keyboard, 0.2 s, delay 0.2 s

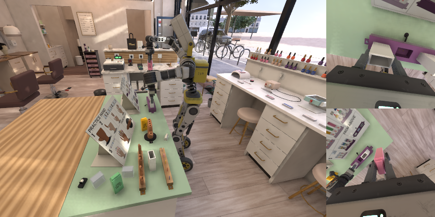R -132 298 1483, 0 100 0, 34 0 94, 23. L -98 594 1156, 0 100 0, -19 0 98, 58. Base. Camera 696, 1 51 86, 100 -2 0

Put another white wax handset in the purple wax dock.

R> x23 L> r2 z12
